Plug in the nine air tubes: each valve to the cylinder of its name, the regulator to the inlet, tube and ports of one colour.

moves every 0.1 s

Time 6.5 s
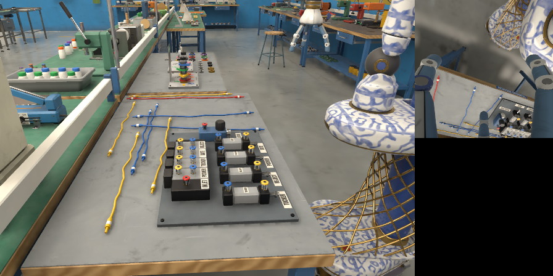C527 R604558574500600500490500400142t500418647i571541647m429541647e663481520

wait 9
R500499500
R500495500t500506500i495497500m505497500
R500491500t500512500i490494500m510494500
R500493500t500511500i490494500m510494500
Rt500509499i491495499m509495499
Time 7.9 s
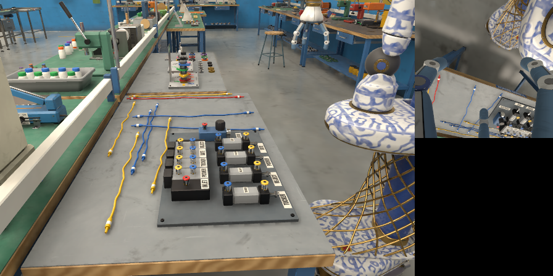C527 R604556574500600500490500400126t500429647i562535647m438535647e663481520

Rt500506500i491495500m509495500
Rt500505500i490495500m510495500
Rt500506500i490494500m510494500
Rt500507500i490494500m510494500
Rt500508500i490494500m510494500
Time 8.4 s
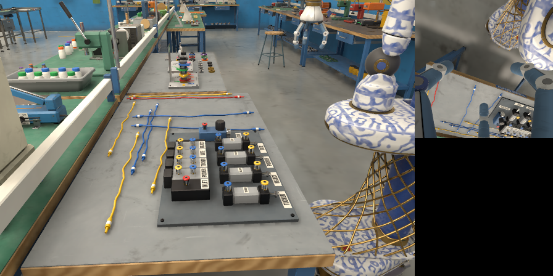C527 R604556574500600500490500400098t500439647i548528647m452528647e663481520

Rt500508500i490494499m510494499
R500499500t500508500i490494495m510494495
R500494500t500508500i490494491m510494491e500494500
R500486500t500508500i489494487m511494487e500486500
R500478500t500510496i490494490m510494490e500480500
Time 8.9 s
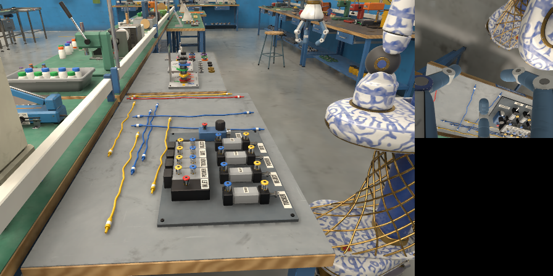C527 R604553574500600500490500400064t500451647i531518638m469518638e663478520

R500474500t500512492i490494495m510494495e501479500
R500474500t500512489i492495498m508495498e501479500
R500477500t500512490i495497500m505497500e500479500
R500480500t500510494e499479500
R500484500t500508497e499479500
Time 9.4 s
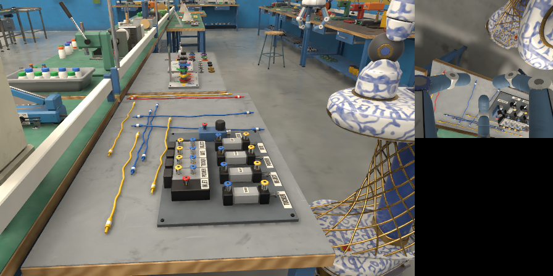C527 R604541574500600500490500400035t500470634i521512633m479512633e663467520

R500491500t500506499i499500500m501500500e499484500
R500498500t500505500
Rt500501499i490495494m510495494
Rt500502500i500499500m500499500
Ri502501501m498501501
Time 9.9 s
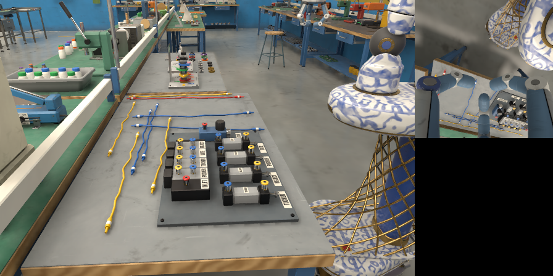C527 R604539574500600500490500400023t500476633i515509630m485509630e663463520

Rt500501500
R493502500
R486506500500501500500
R477513499500508501500
R471519499499517503500
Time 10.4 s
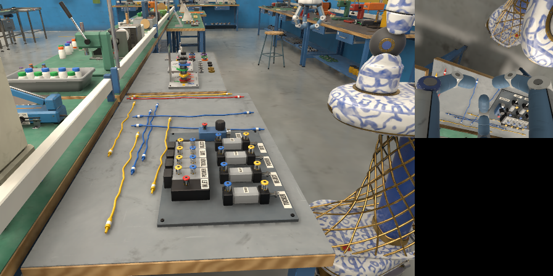C527 R598541574499600500486500401030t500477633i520512633m480512633e659463522

R467522499498525505500
R465524499498529505500
R466524499498532505500
R469522500497533506500
R471520500496533506500
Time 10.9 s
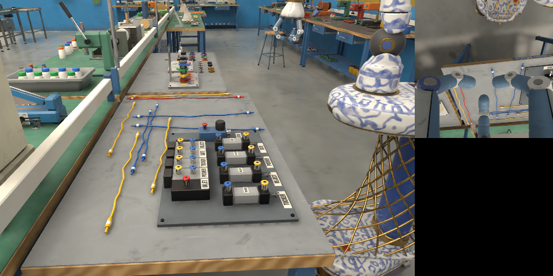C527 R581553574491600499439493421030t500477633i520512633m480512633e647464528

R473519499495533505500
R474518499495533505500
R475517500495532505500
R476516500494532505500
R477516500493532505500
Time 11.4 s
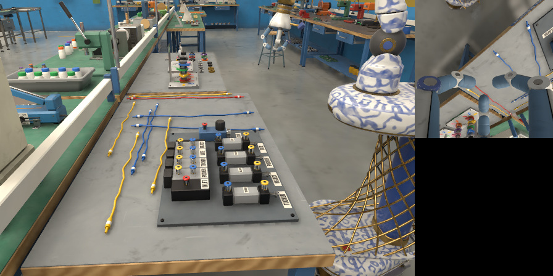C527 R567563574482598497407482469030t500477633i520512633m480512633e637466533

R478516500492532504500
R478516500492532504500
R478515499492532504500
R479515499491532504500
R479515500490532503500
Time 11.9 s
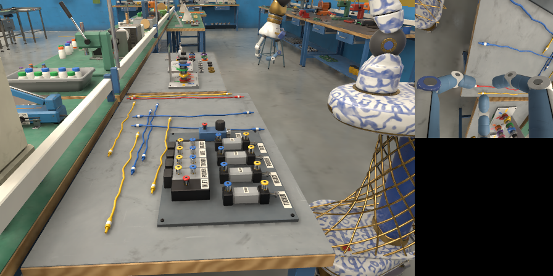C527 R555571574473596496407475528030t500477633i520512633m480512633e628469536

R479515500490532503500
R479514499490531503500
R480514499490531503500
R480514500489531503500
R480515500489531503500
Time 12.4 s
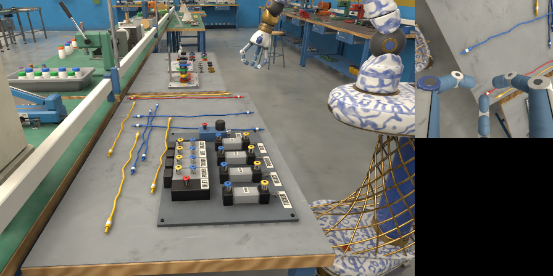C527 R544579574466594495439482577030t500477633i520512633m480512633e619473538

R480514500488531502500
R479514499488531502500
R479515499488531502500
R479515499488530503500
R479515500487530503500
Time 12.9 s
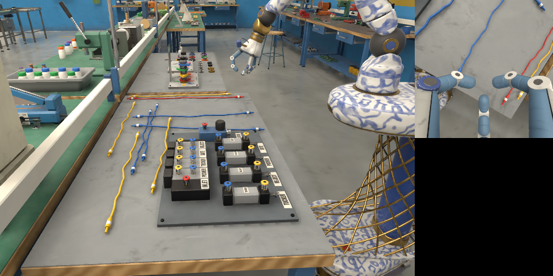C527 R533587574459591495490501600030t500477633i520512633m480512633e609479538

R479515500487530502500
R479515500487530502500
R478515499486530502500
R478516499486530502500
R477516499486529502500
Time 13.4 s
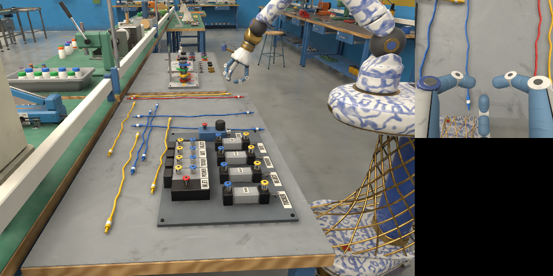C527 R521595574454589496543526587030t500477633i520512633m480512633e599487539

R476517499486529502500
R475517500486529502500
R473519500485530502500
R472520499485530502500
R470521499485529502500
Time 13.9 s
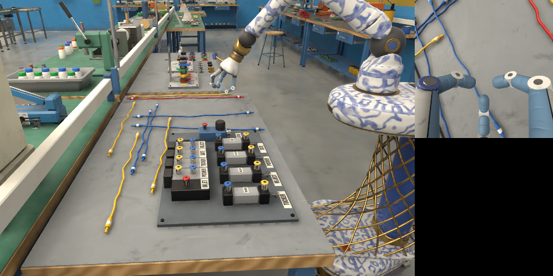C527 R507604574450587498577546544030t500477633i520512633m480512633e589499537

R469521499486528502500
R470521499488524502500
R473518499490519502500
R479514499494513502500
R485511500497506501500
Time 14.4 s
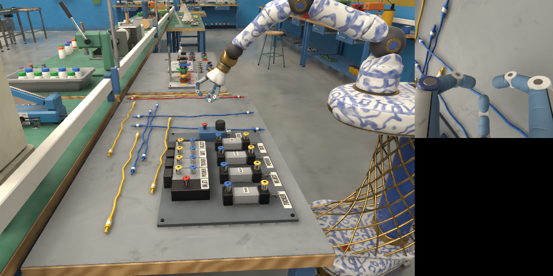C527 R493614574447585500585553501030t500477633i520512633m480512633e580514535

R491506500499502501500
hold
hold
hold
R500500500
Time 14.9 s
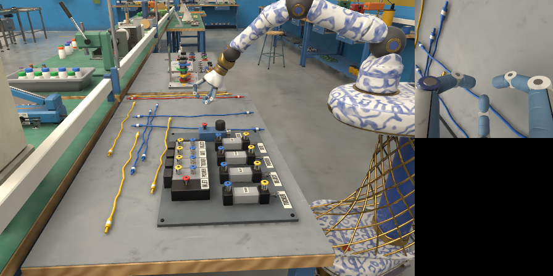C527 R491616574447585500585553499030t500477633i520512633m480512633e579517535

B503501501
B508502502
B514504504
B520507506
B526509508
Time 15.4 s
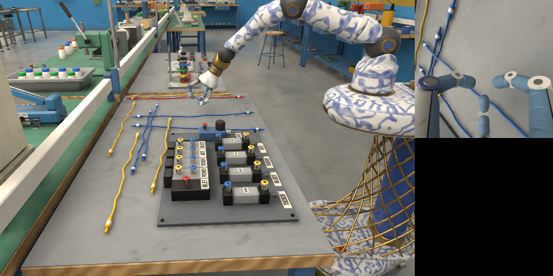C527 R483616570447585499585553501030t500477633i520512633m480512633e573517533

B531510509
B535511510
B538512511
B541513512
B542514513
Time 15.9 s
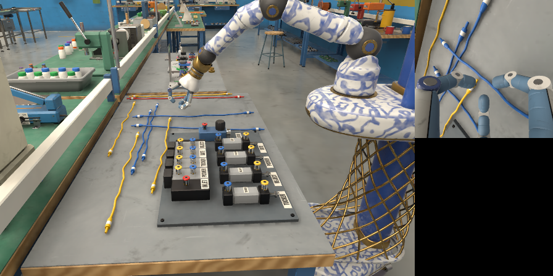C527 R462616558447585497584553504030t500477633i520512633m480512633e554517525

B544515513
B543514512
B542513512
B540513512
B536512511
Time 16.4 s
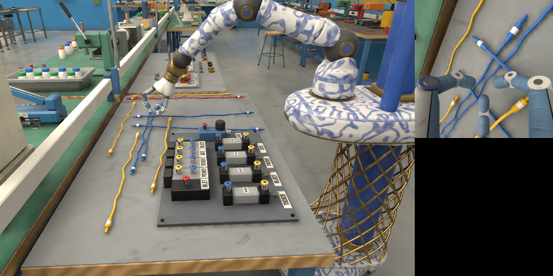C527 R438616543447585495584553508030t500477633i520512633m480512633e531517514

B532510509
B527509508
B523507507
B517505505
B511503503
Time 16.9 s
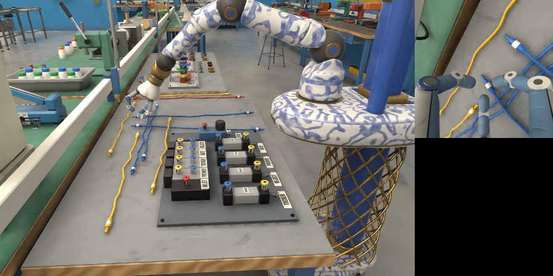C527 R425616534447585494584553510030t500477633i520512633m480512633e518517507

hold
hold
hold
hold
hold
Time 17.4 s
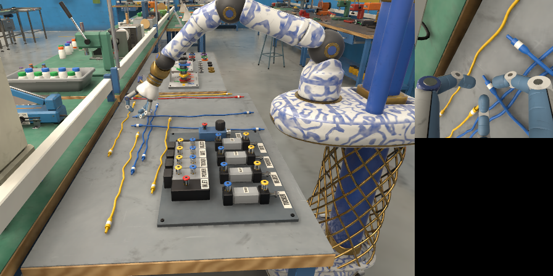C527 R424616534447585494584553510030t500477633i520512633m480512633e517517507

hold
R503496506
R506491513500501500500
R510487520500503500500
R512486525500504500500
R514484530500505500500
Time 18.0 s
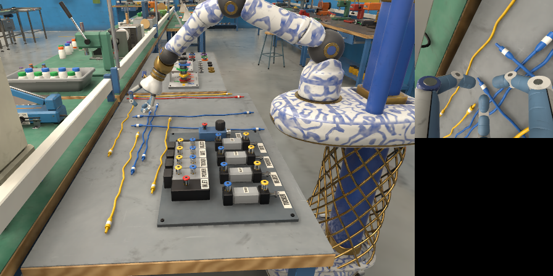C527 R428611541447584495584554507030t500477633i520512633m480512633e519512510

R515484533500506500500
R512491532500506499500
R507502529500505499500
R499514519
R494519508
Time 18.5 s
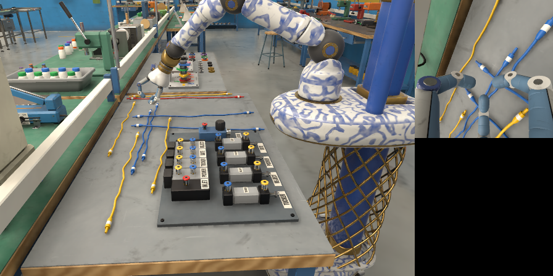C527 R433610556447585500585553500030t500477633i520512633m480512633e520511516

R493519501
R495515499
R497508500
hold
hold
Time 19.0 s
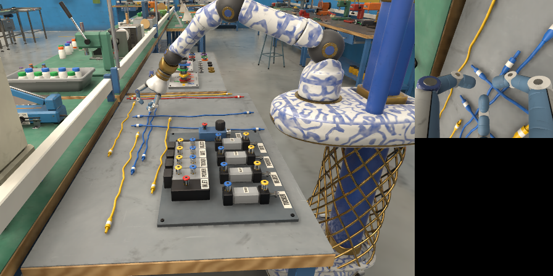C527 R430616557447585500585553500030t500477633i520512633m480512633e518517517

hold
R489505495500501500500
R478511490
R477518491
R484520497
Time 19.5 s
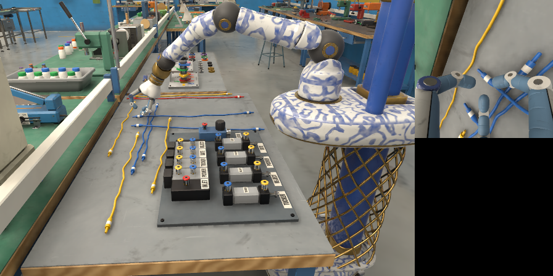C527 R423622554448585500585552499030t500477633i520512633m480512633e515525515

R493519501
R498515501
R500510500
R500507500
R500504500
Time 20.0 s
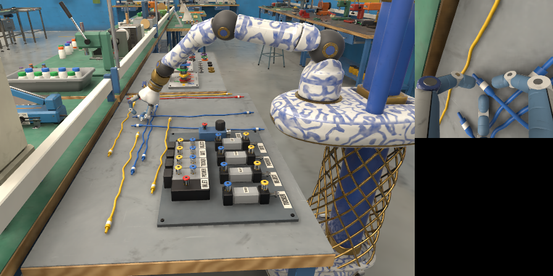C527 R422627554447585501585553499029t500477633i520510632m480511632e513531517

hold
Rt500504500i497500501m502500501
Rt500506500i496499501m504499501
Ri496499501
Rt500504500i495499500m504499501
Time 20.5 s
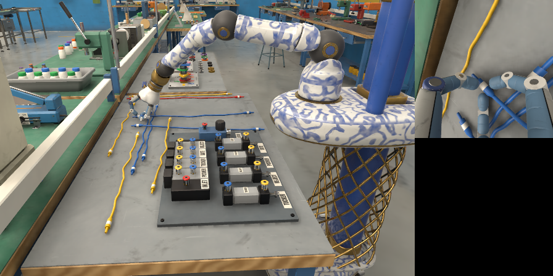C527 R422627554447585500585553499020t500483633i516508632m483508632e513531517

Rt500504500i495499500m504499500
Ri495499500m504499500
Rt500498500i496498500m504499500
Ri501500500m504498500
Rt500500499i499499499m501500499
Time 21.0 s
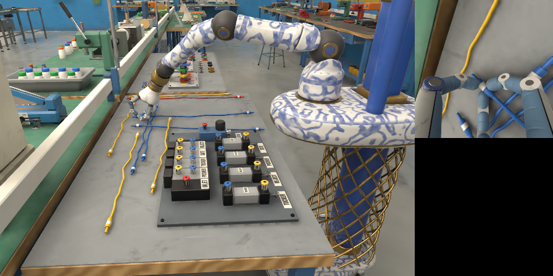C527 R422628554447585500585553499014t500482633i513506633m488506632e513531517

Rt500504498i496498497m503499497
Rt500506497i493497496m505498496
Rt500504498m505498497
Rt500502500i496499498m503499499
R500497500t500500501i496499498
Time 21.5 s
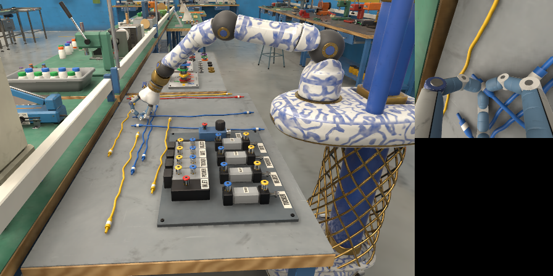C527 R422628554447585501585553499010t500486630i512505632m488506631e513532517

R500492500m504500499
R500488500m505499498
R500486500t500501500i495499497m506499497
R500484500i494498496m506498496
R500482500t500502500i493498496m506498496
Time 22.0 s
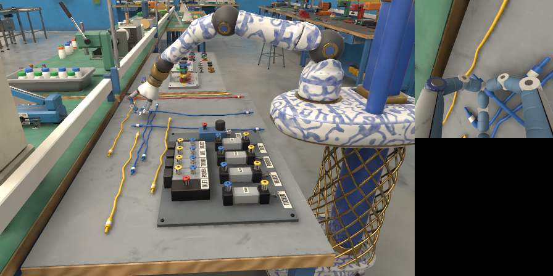C527 R422621554447585501585553499010t500487631i512505632m488506632e514528516

R500487500t500502499i492498495m507498495
R500495500
Rt500501500
hold
hold
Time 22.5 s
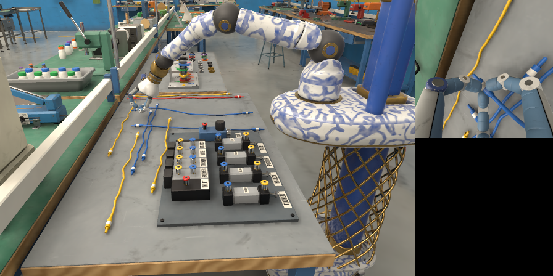C527 R422619554447585500585553499009t500488630i512505632m488505631e514526515

Ri491498495m508498495
hold
hold
hold
R500490500i491499495m508499495
R501479499t500500501
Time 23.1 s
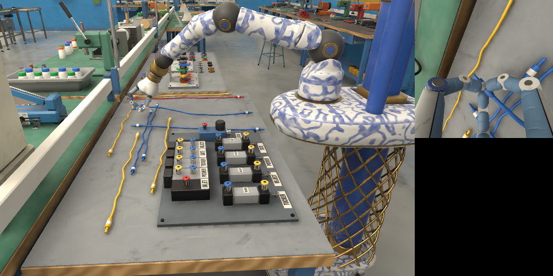C527 R422616554447585501585553499009t500488630i511506632m488506632e515525515

R507470495501497499500i491499494
R513467489501493497500
R522468482503485492500
R529470476506477487500e509475482
R531475473507472484500e507482480
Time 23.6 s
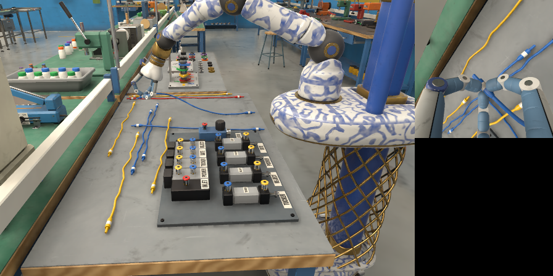C527 R432601545459591494588541524009t500488631i511506632m488506632e519511509

R530480473509470483500
R526485473510471484500
R523487471512471484500m509498494
R521489469513471484500
R519490469514471485500m509499494
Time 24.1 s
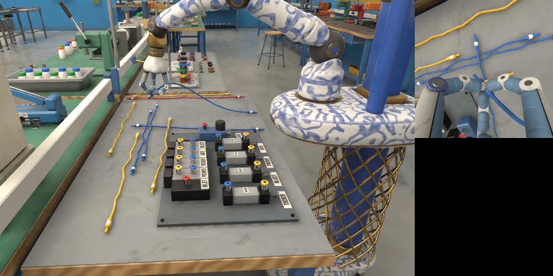C527 R445594531487599500570509571009t500488631i511506632m488506632e522506497

R517493467516472486500t500499500
R515495466517472488500t500499501
R513497464519473489500
R512497463520473490500
R511498461521473492500
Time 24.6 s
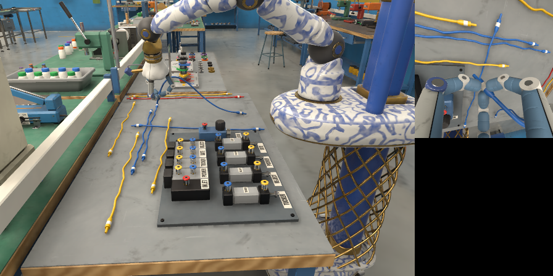C527 R453592513500596529527472592010t500487631i511506632m488506631e526505478

R511499459521473494500
R512500458522474496500i491499494
R513500455522474498500
R515500450523474500500
R517500445521476502500
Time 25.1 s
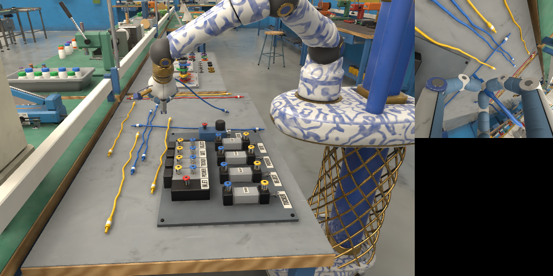C527 R459591490483578560484437576010t500487631i511506632m488506631e541508451

R518499440516482502500
R520500438510489502500
R524501442
R528503447
R533506462
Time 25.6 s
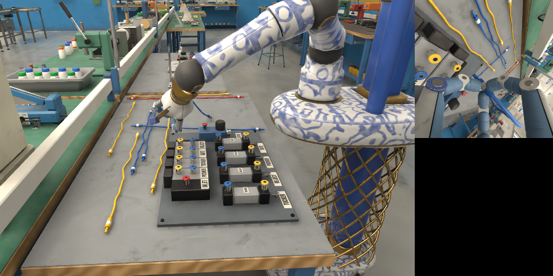C527 R470592460472569566476428565010t500487631i511506632m488506631e559513434

R537509477
R535512488
R528514494
R517516498
R508516500
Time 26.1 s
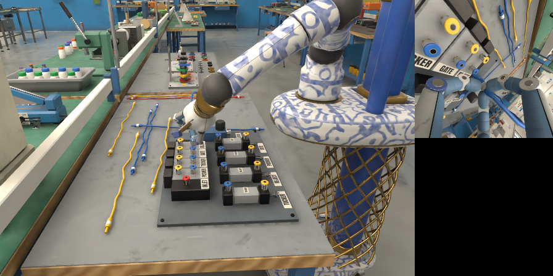C527 R484599455472570566476428565010t500487631i511506632m488506631e570513430

R502511500m509500495
hold
hold
R500499501m509499494
hold
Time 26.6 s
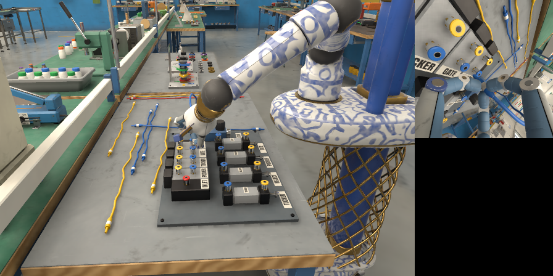C527 R484601455473570566476428565010t500487632i511506632m488507631e569515429

hold
hold
hold
hold
hold
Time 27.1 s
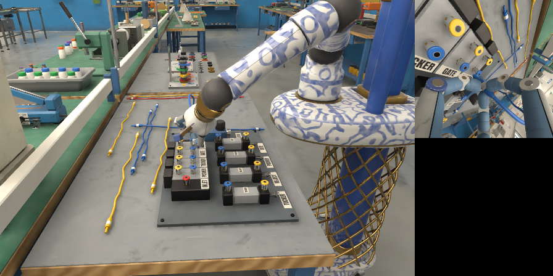C527 R484601455473570566476428565010t500487632i511506632m488507631e569514429

R501506496502500501500
R502511493503500502500
R501512494
R500509498
R500506503
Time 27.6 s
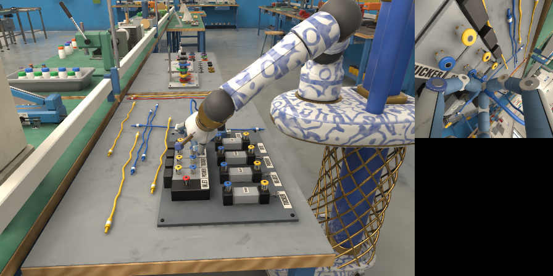C527 R485605453472567568477426563010t500487632i511506632m488507631e570519427

R501504504
R501504503
R501504501
hold
R500501500
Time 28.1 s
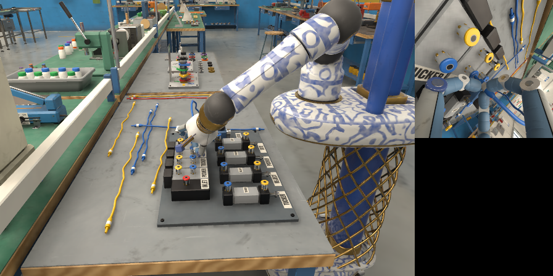C527 R485607454471567568477426563010t500487631i511507632m488507631e570520427

Rm509499495
hold
hold
R500501501493500497500
R500501501486500494500
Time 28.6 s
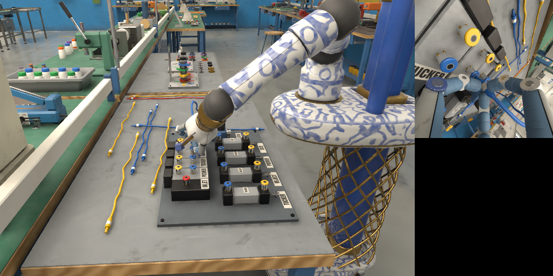C527 R485607454473572564475431568011t500487632i511507632m489507631e569518428

R499500501483500492500t500503498i493495496m506496496
R500500500482500492500t500503497
R500500500482500492500
R500500500482499492500t500501499
R499500500482499492500
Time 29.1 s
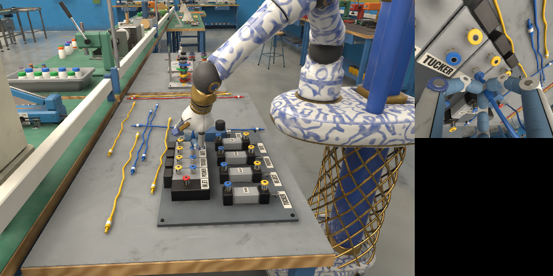C527 R485607454484591538467459585008t500490629i511505632m488505631e560502440

R499500501482500491500
R500501501482500491500
R500501501482500492500
R500501500482500492500
R499501500483500492500
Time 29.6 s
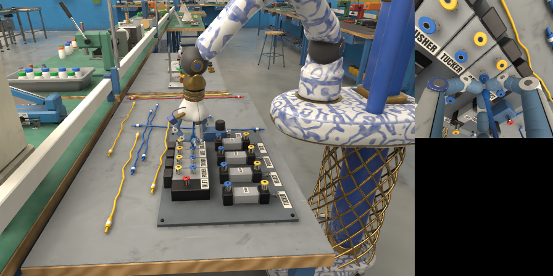C527 R485608453497600507463493593008t500490629i511505632m487504631e549492458

R499500501489500495500
R500500500
hold
hold
hold
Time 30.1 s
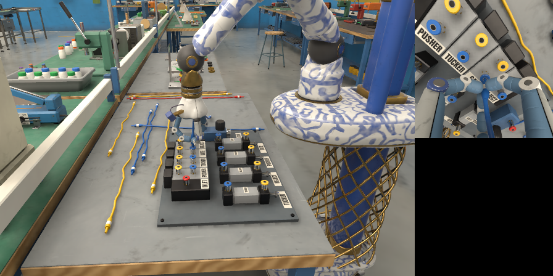C527 R485607453499600500463500593008t500490629i511505632m487504631e545491464

hold
Rt500501499i492497494m508498495
Rt500503498i488495492m512496493
R499502500t500504498i488495491m512496492
R499503499
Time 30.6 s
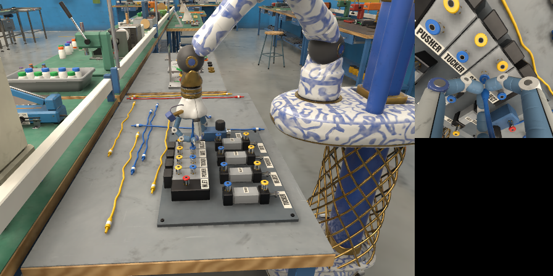C527 R485608453499600500463500593007t500491629i511504631m488504631e545491464

R500505499
R501506499
hold
hold
hold
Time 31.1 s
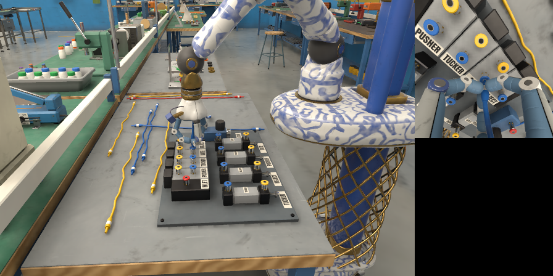C527 R485609453499600500463500593007t500491629i511505631m488505631e545492463

hold
R500503500t500505496i485493489m515494489
R499503499t500506496i485493488m516494488
R499503499i484493488
R500504499
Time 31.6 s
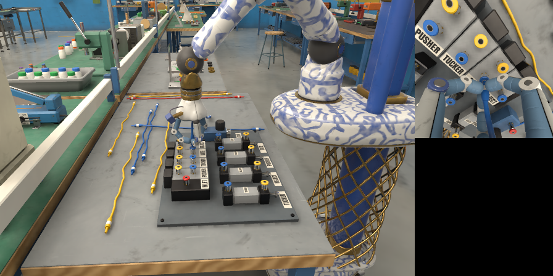C527 R484609453499600500463500593007t500491628i511505631m488505630e545492463

R500505500
R500506500
hold
hold
R500503499
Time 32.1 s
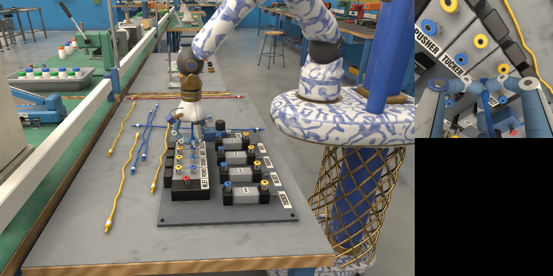C527 R484610453499600500463500593007t500491628i511505631m488505630e544493463

hold
Rt500508495i482491485m519492486
Rt500511492i478489480m522490481
Rm523490480
R501504499
R501505499
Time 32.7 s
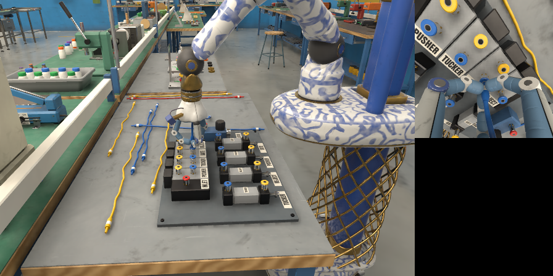C527 R485610453499600500463500593007t500491628i511505631m488505630e544493463

R500507499
R500509500
R501510500
R501512499500500499500
R501513499
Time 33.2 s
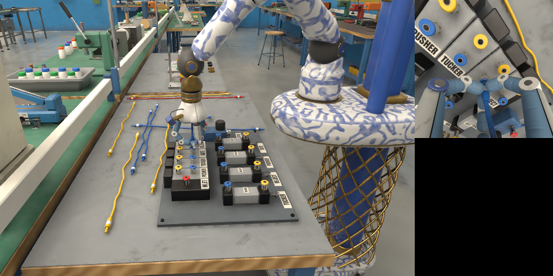C527 R485611453499600500463500593007t500491628i511505631m488505630e544493463

R501515499
hold
hold
R500506500
R500503500t500508495i482491486m518491487
Rt500503498i493496496m507496496
